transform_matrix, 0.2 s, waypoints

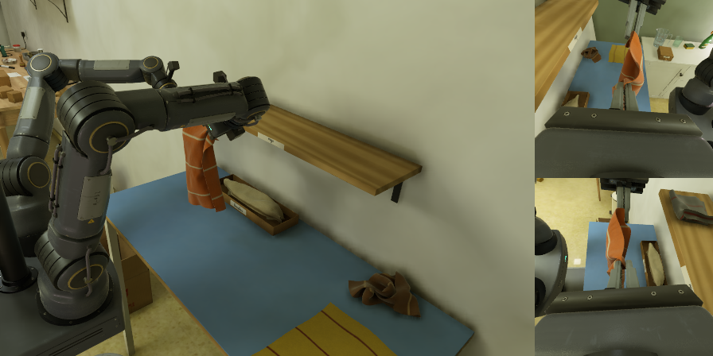R 457 -135 397, 13 76 -64, 98 -1 20, 7. L 468 11 374, 0 -88 -47, -100 0 0, 2. Base. Camera -74 -911 784, 60 64 -48, 75 -66 6
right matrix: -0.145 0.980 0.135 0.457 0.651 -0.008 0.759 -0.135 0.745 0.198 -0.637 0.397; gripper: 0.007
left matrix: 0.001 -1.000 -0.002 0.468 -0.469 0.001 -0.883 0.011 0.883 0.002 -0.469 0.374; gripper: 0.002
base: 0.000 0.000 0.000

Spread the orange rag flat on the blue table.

right matrix: -0.145 0.980 0.134 0.457 0.651 -0.008 0.759 -0.139 0.745 0.197 -0.637 0.396; gripper: 0.005
left matrix: 0.001 -1.000 -0.002 0.467 -0.467 0.002 -0.884 0.017 0.884 0.002 -0.467 0.395; gripper: 0.000
